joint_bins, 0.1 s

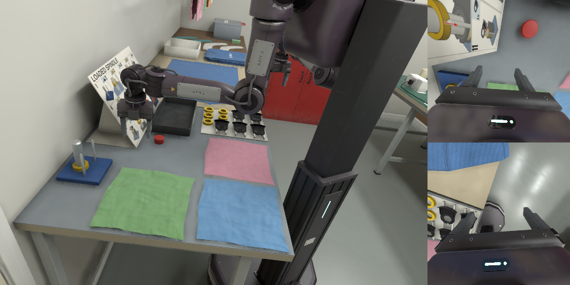R joints 14 -9 17 87 -57 -105 41, 494 -213 148, 0 0 -100, 0 -100 0, 110. L joints -1 -2 59 95 -8 -93 -73, 275 535 89, 0 0 -100, -38 -92 0, 72. Torso joints 900. Base. Camera -538 678 606, 73 -41 -55, -42 -90 12

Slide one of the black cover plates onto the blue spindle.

128 128 128 128 128 128 128 255 127 127 124 129 123 129 123 167 128 128 128 128
